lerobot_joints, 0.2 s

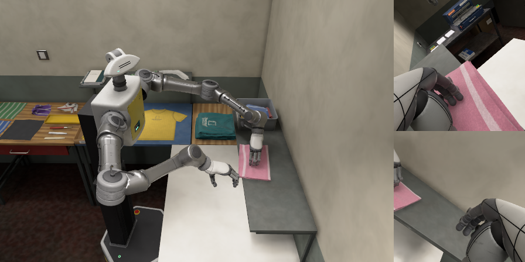R joints 59 87 -67 131 39 -51 72, 620 -309 483, 20 4 -98, 97 15 20, 69, tips 12 8 134, 25 94 135, 7 94 135, -11 94 131. L joints 75 29 -67 60 108 -61 -52, 751 27 341, 0 -2 -100, -4 100 -2, 65, tips 12 -10 134, 25 -91 135, 7 -91 135, -11 -92 131. Torso joints 943. Base. Camera 649 -1256 1485, -13 79 -61, 99 16 0
{"right_j1.pos": 58.5, "right_j2.pos": 86.5, "right_j3.pos": -67.3, "right_j4.pos": 131.0, "right_j5.pos": 39.0, "right_j6.pos": -51.0, "right_j7.pos": 71.6, "right_grip.pos": 67, "right_thumb_x.pos": 11.6, "right_thumb_y.pos": 8.2, "right_thumb_z.pos": 133.9, "right_index_x.pos": 24.7, "right_index_y.pos": 93.5, "right_index_z.pos": 135.3, "right_middle_x.pos": 6.5, "right_middle_y.pos": 93.7, "right_middle_z.pos": 135.4, "right_ring_x.pos": -11.3, "right_ring_y.pos": 94.1, "right_ring_z.pos": 131.1, "left_j1.pos": 74.8, "left_j2.pos": 28.9, "left_j3.pos": -66.5, "left_j4.pos": 60.2, "left_j5.pos": 108.4, "left_j6.pos": -61.1, "left_j7.pos": -52.1, "left_grip.pos": 63, "left_thumb_x.pos": 11.9, "left_thumb_y.pos": -9.9, "left_thumb_z.pos": 133.7, "left_index_x.pos": 24.9, "left_index_y.pos": -91.2, "left_index_z.pos": 135.3, "left_middle_x.pos": 6.7, "left_middle_y.pos": -91.1, "left_middle_z.pos": 135.1, "left_ring_x.pos": -11.3, "left_ring_y.pos": -91.9, "left_ring_z.pos": 131.1, "t1.pos": 943.1, "forward.pos": 0.0, "left.pos": 0.0, "turn_left.pos": 0.0}

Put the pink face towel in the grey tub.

{"right_j1.pos": 58.6, "right_j2.pos": 86.5, "right_j3.pos": -67.3, "right_j4.pos": 130.9, "right_j5.pos": 39.1, "right_j6.pos": -51.0, "right_j7.pos": 71.5, "right_grip.pos": 67, "right_thumb_x.pos": 11.2, "right_thumb_y.pos": 7.7, "right_thumb_z.pos": 133.8, "right_index_x.pos": 24.7, "right_index_y.pos": 93.7, "right_index_z.pos": 135.3, "right_middle_x.pos": 6.5, "right_middle_y.pos": 94.0, "right_middle_z.pos": 135.4, "right_ring_x.pos": -11.3, "right_ring_y.pos": 94.3, "right_ring_z.pos": 131.1, "left_j1.pos": 74.7, "left_j2.pos": 28.7, "left_j3.pos": -66.5, "left_j4.pos": 59.9, "left_j5.pos": 108.4, "left_j6.pos": -61.2, "left_j7.pos": -52.3, "left_grip.pos": 62, "left_thumb_x.pos": 12.6, "left_thumb_y.pos": -11.4, "left_thumb_z.pos": 133.7, "left_index_x.pos": 24.9, "left_index_y.pos": -90.3, "left_index_z.pos": 135.3, "left_middle_x.pos": 6.6, "left_middle_y.pos": -91.3, "left_middle_z.pos": 135.2, "left_ring_x.pos": -11.3, "left_ring_y.pos": -91.0, "left_ring_z.pos": 131.2, "t1.pos": 942.9, "forward.pos": 0.2, "left.pos": 0.0, "turn_left.pos": 0.0}
